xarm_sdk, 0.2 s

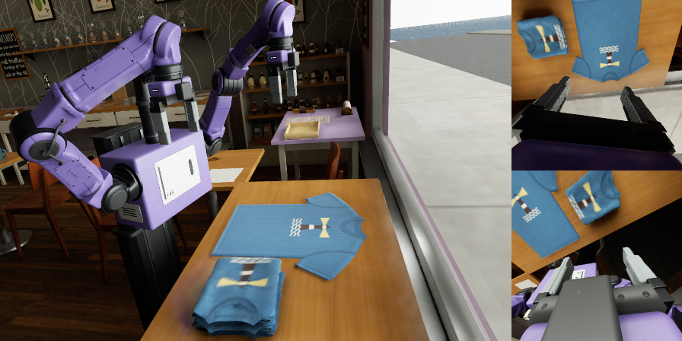R 367 -213 1258, 0 0 -100, 0 -100 0, 94. L 501 93 1284, 0 0 -100, 0 100 0, 94. Base. Camera 926 -813 1444, -49 80 -35, 87 48 -11
right.set_servo_cartesian([366.7, -213.4, 1258.0, -179.9, -0.1, 0.1])
right.set_gripper_position(850)
left.set_servo_cartesian([501.5, 93.2, 1284.0, 179.9, 0.1, -180.0])
left.set_gripper_position(850)
base.move(0.0, 0.0, 0.0)

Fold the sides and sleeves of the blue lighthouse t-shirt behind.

right.set_servo_cartesian([366.8, -212.3, 1258.3, -179.9, -0.1, 0.1])
left.set_servo_cartesian([501.5, 94.4, 1284.1, 180.0, 0.1, -180.0])
base.move(-6.3, 0.2, -4.6)
